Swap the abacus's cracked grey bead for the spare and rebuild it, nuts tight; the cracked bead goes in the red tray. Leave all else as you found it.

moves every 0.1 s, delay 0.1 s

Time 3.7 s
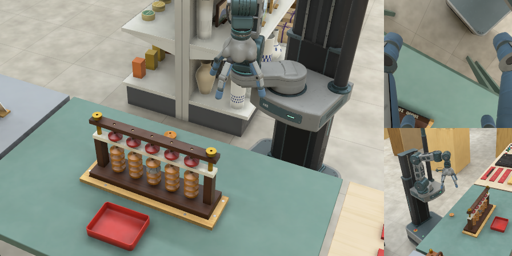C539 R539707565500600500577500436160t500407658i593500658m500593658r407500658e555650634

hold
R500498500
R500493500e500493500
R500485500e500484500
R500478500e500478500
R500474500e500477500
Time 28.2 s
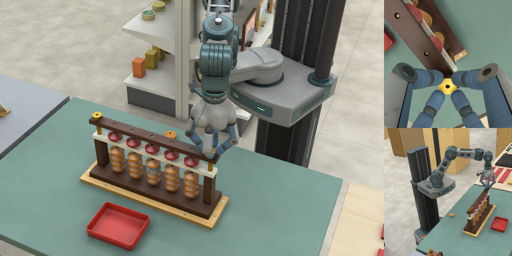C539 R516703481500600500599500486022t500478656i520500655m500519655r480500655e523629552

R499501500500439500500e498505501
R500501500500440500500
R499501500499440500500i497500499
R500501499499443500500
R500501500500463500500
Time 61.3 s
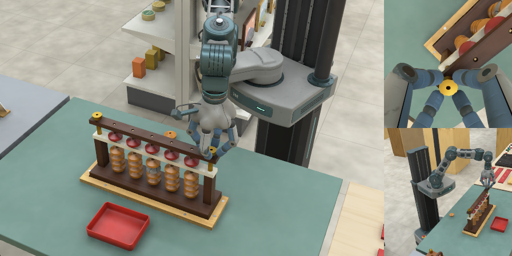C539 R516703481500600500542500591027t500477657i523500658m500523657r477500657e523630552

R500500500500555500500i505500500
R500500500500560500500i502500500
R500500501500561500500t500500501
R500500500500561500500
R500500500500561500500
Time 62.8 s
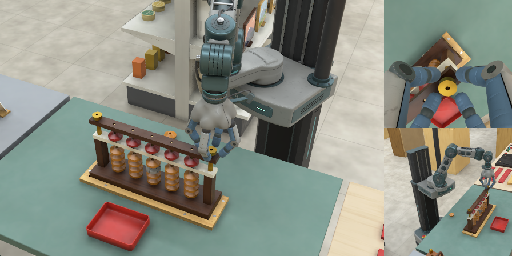C539 R516703481500600500450500413038t500472658i529500658m500529658r472500657e526626552

R500501500500561500500
R499500501500561500500
R500500500499560500500
R501500500499560500500
R500499500500561500500
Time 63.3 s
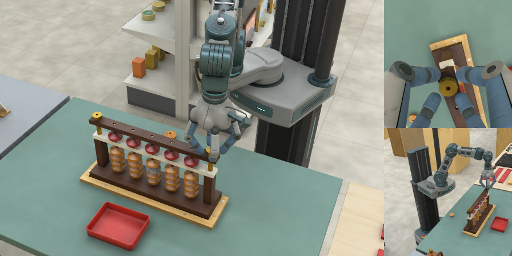C539 R516703481500600500400500506038t500472658i529500658m500529658r472500657e527625551

R500499500500561500500
R500500500500561500500
R500500501500561500500
R500500500500561500500e502499500
R500500500500547500500
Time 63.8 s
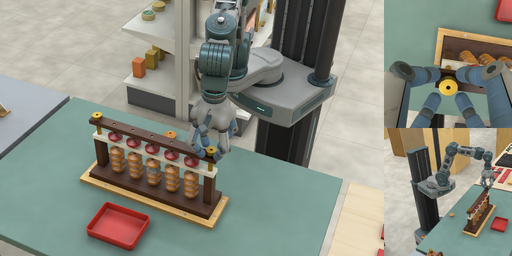C539 R516703481500600500462500592038t500472658i529500658m500529658r472500657e529624551

R500500500500524500500
R500500500
hold
hold
R500500500500499500500t500506500i495500500m500494500r504500501
hold
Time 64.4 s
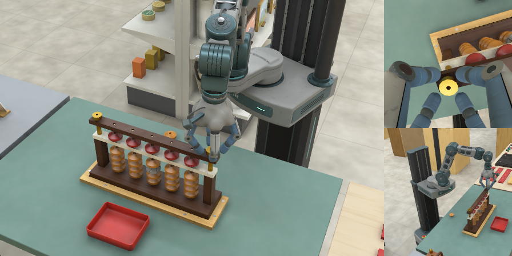C539 R516703481500600500493500600038t500472658i529500658m500529658r472500657e529623551

R500500500500498500500t500506500i495500500r504500500
R500499500500496500500t500506500i495500500m500494500r506500500
R500499500500495500500t500506500i495500500m500494500r506500500
R500500500500492500500t500501500i495500500m500499500
R500500501500473500500t500500499i500500499r506500500
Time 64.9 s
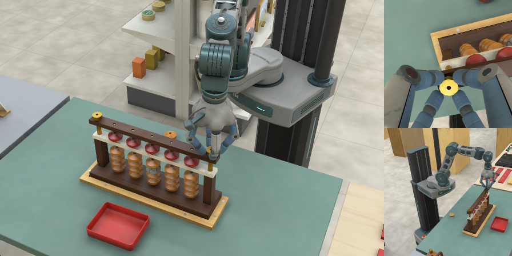C539 R516703481500600500488500599024t500480659i523500658m500522659r478500658e529624550

R500500501500452500500t500507497i493500497m500491496r507500497
R500500500500441500500t500512495i486500493m500484493r512500493
R499500500500439500500t500515493i480500490m500479489r518500489
R499500500500439500500
R499499500500439500500m500480490r517500491
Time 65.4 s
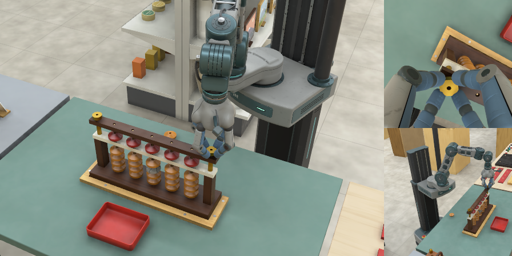C539 R516703481500600500420500560021t500481658i521500657m500521658r481500657e528624551

R499499500500439500500
R500499499500439500500
R500499499500439499500
R500499499500439499500e494505501
R500499499500439500500
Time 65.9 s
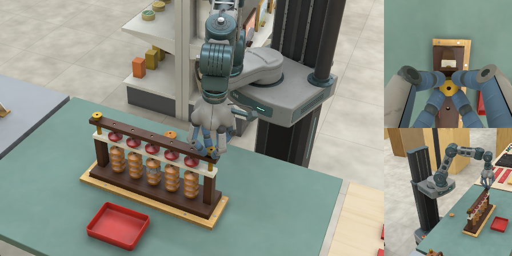C539 R516703481500600500411500454020t500481658i520500657m500521658r481500657e526625551

R500499499499439500500
R501499499500439500500
R501499499500439500500
R501499499500439500500
R501499499500439500500
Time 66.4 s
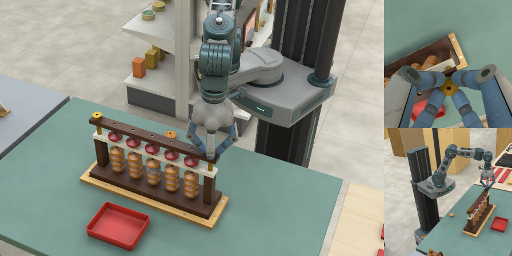C539 R516703481500600500491500400020t500481658i520500657m500521658r481500657e525627552

R501500499500439500500
R501500500500439500500
R501500500500439500500
R501500500500439500500
R501500500500439500500
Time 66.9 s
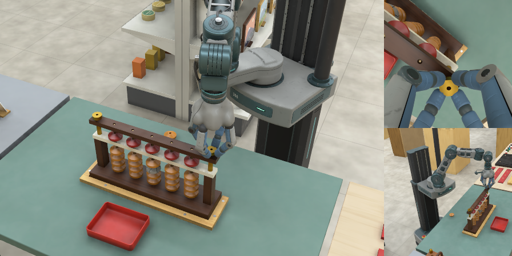C539 R516703481500600500590500457020t500482658i521500657m500521658r481500657e524628552

R501500500500439500500e497505501
R501499501500439500500
R501498501500439500500
R501498501500439500500
R501498501500443500500
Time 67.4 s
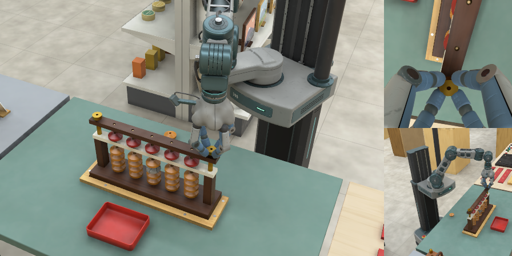C539 R516703481500600500578500562020t500481658i521500657m500521658r481500657e523629552

R500499501500464500500
R500499500500486500500
hold
hold
R501492500500506500500
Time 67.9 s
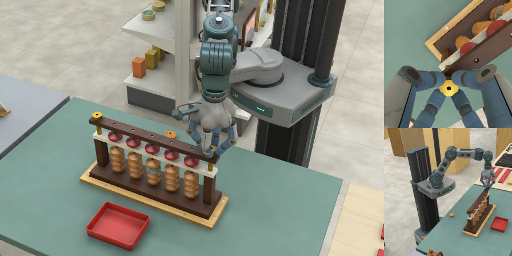C539 R516702481500600500534500594020t500482657i521500657m500521658r481500657e523630552

R504485499500513500500
R513484494500527500500
R523487489500540500500
R531492485500548500500
R534497485500551500500
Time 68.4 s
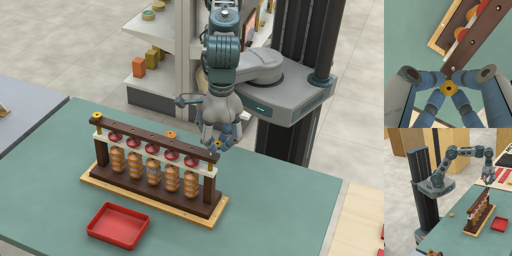C539 R521696478500600500565500576020t500482657i521500657m500521658r481500657e525629551

R534501484500552500500
R533504484500552500500e515506483
R526514488500551500500
R516525493500551500500
R507532497500552500500
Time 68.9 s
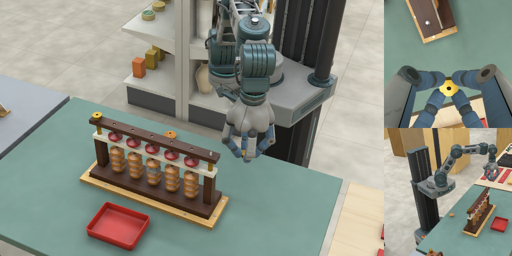C539 R538698471500600500600500492020t500482657i521500657m500521658r481500657e533630543

R502536499500552500500
R500538500499551500500
R500539500499549499500
R500543500500537499500
R499548501500523500500
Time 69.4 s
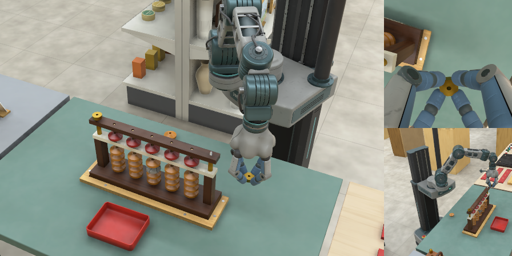C539 R540717470500600500553500415020t500482657i521500657m500521658r481500657e535633539

R499552500500511500500
R500553500t500512494m501480490r517500490e499520485
R500550500m501480490e499522486
R499544501m501480490
R500532500m501481490r517500491
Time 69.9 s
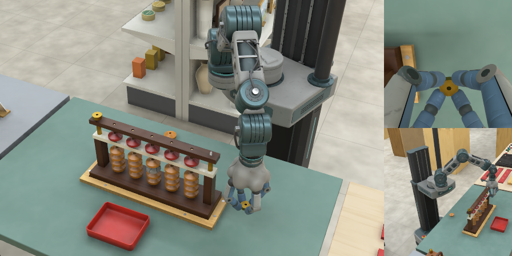C539 R540744470500600501533501406020t500482657i521500657m500521658r481500657e535642531

R500521500m501481490
R500510500m501480490
Rm501480490
Rm501480490
Rm502480490
Rt500509496i486500494m501485493r513500494
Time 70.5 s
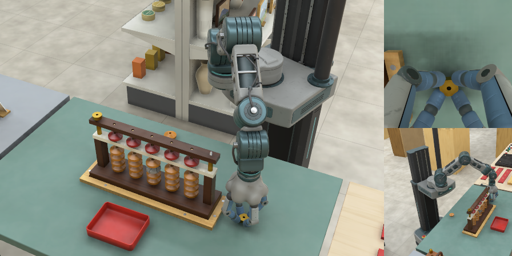C539 R540755470500600500534500406020t500482657i521500657m500521658r481500657e535647527

Rt500503499i495500498m500495498r504500498
Rt500499500i501500500m500501500r499500500
Rt500497500i503500500m500503500r497500500
Rt500495500i505500500m500505500r495500500
Rt500489499i510500499m500509499r490500499
Rt500491499i507500499m500507499r492500500
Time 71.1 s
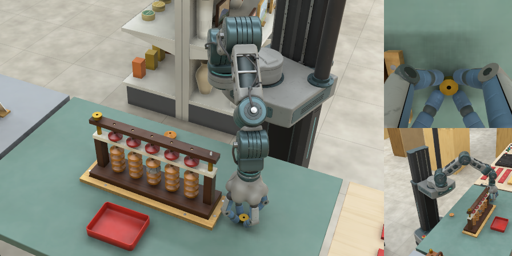C539 R540755470500600500534500406028t500477658i525500658m500525658r477500657e535647527

Rt500495500i503500500m500504500
R500498500
R500487500
R500473501
R500458501
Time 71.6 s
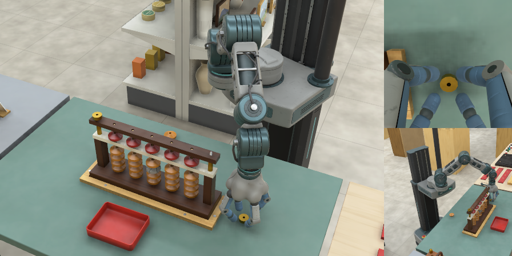C539 R540751469500600500534500406041t500470658i529500657m500530658r471500657e535645528

R500450500
R499446500
R498445501500503500500
R496445502500516500500
R494446503501531500500
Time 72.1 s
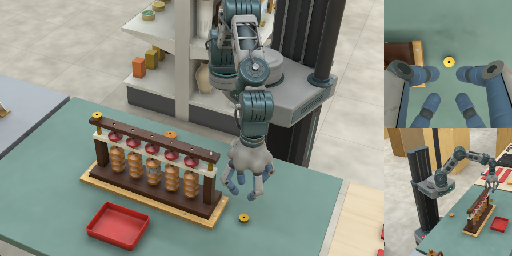C539 R539724470500600499530499404041t500470658i529500657m500530658r471500657e534635537

R490447504501541500500
R484450507500546500500
R472460513500548500500
R461471518501548500500e484493518
R454483521501548500500
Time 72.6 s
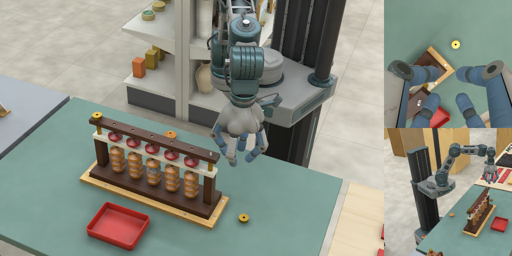C539 R530699474500600499454499411041t500470658i529500657m500530658r471500657e532627546

R451491523500547500500
R451497523500547500500
R451499523500547500500
R450501523501548500500
R450500523500548500500
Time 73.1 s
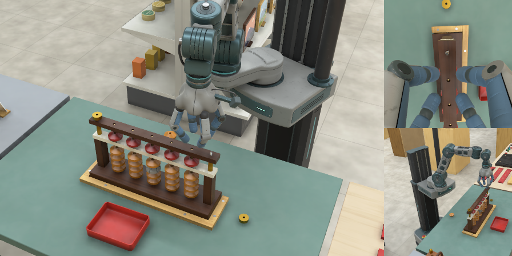C539 R504695487500600500402500479041t500470658i529500657m500530658r471500657e523624556

R451500523500547500500
R450500523500547500500
R450500523500547500500
R450500523500547501500e482504507
R451500524501548501500
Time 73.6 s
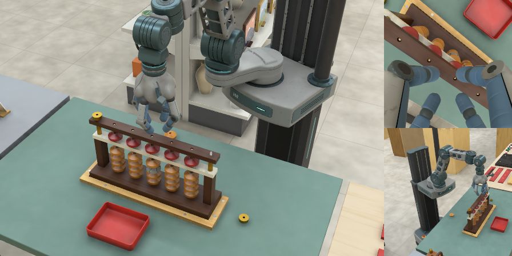C539 R478696499501600500421501561041t500470658i529500657m500530658r471500657e515624561

R451500524500548500500
R451500522500547500500
R451500522500547501500
R451501523500547501500
R453502523500546500500
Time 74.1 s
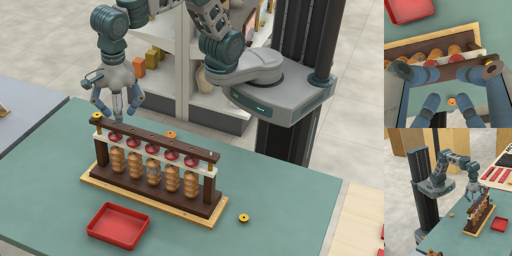C539 R451696512500600500497500600041t500470658i529500657m500530658r471500657e504627563

R463508518500538500500
R475516511501528500500
R489518504500515501500
R497516501500505501500
R500509500
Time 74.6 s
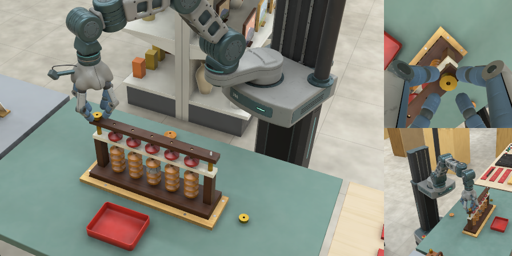C539 R437702519501600500547500588041t500470658i529500657m500530658r471500657e495632562

hold
hold
hold
Rt500505500i495500500m500494500r504500501
hold
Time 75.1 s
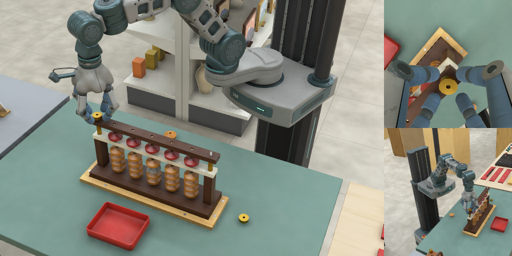C539 R437703518500600500547500588041t500470658i529500657m500530658r471500657e495632561

Rt500506500i495500500m500494500r504500500
R500500500500499500500t500506500i495500500m500494500r506500500
R500500500500498500500t500506500i495500500m500494500r506500500
R500500500500497500500t500506500i495500500m500494500
R500500500500496500500t500500499i500500499m500499500r505500500
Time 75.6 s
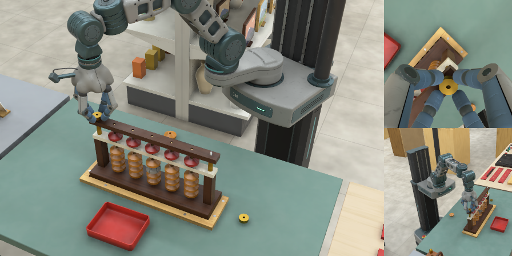C539 R437703518500600500545500589025t500478658i523500658m500522658r478500658e495632561

R500500500500492500500t500504498i496500498m500495497r504500498
R500501500500473500500t500509496i488500495m500487494r510500495
R499500500500452500500t500513495i482500492m500481491r516500492e495502506
R499500500500441500500t500511495i484500493m500483492r513500493
R499500500500439500500t500511495i483500492m500481491r515500493
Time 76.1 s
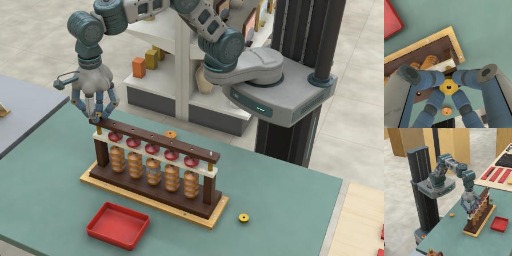C539 R437703518500600500497500600022t500480658i522500658m500522658r480500657e494633563

R500500500500439500500t500512494i482500491m500480490r517500491
R499500500500439500500i481500490m500479489
R499500499500439500500r517500491
R499499499500439500500t500512494e495505506
R499499499500439500500
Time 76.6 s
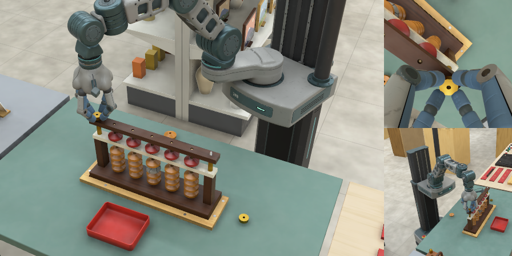C539 R437704519500600501409499541022t500480657i521500657m500521658r480500657e493634565

R499499499499439499500
R500499498500439499500
R500499499500439500500
R500499498500439500500
R500499498500438500500
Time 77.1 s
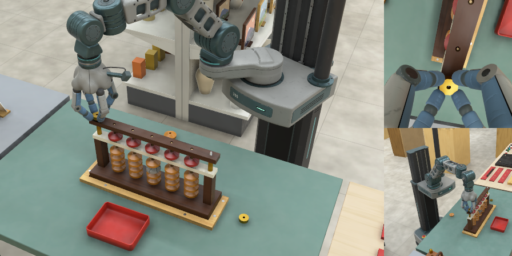C539 R437703519500600500423500437022t500480657i521500657m500521658r480500657e491636567

R500500499499438500500
R501499499499439500500
R501499499500439500500
R501499499500439500500e496506502
R501499499500439500500
